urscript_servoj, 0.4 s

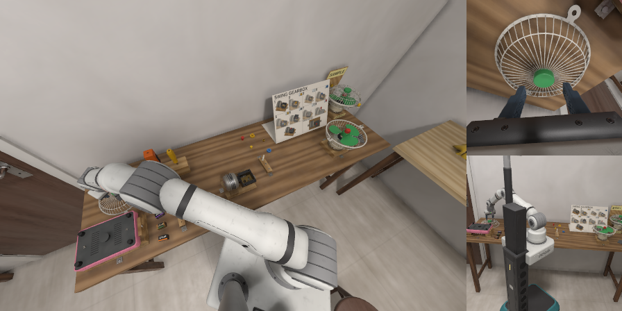R joints -88 66 58 -7 32 14, 96 801 96, 8 42 -91, -98 17 0, 60. Torso joints 575. Base. Head 17 56. Camera -8 170 795, 54 17 -82, 30 -96 0
servoj([-1.5441, 1.1562, 1.0052, -0.1247, 0.5519, 0.2395])
rq_move(116)
set_torso([0.575])
set_base([0.000, 0.000, 0.0000])
set_head([0.2997, 0.9698])

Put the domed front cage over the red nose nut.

servoj([-1.5401, 1.2797, 0.8532, -0.1171, 0.5782, 0.2293])
set_base([0.000, 0.000, -0.0007])
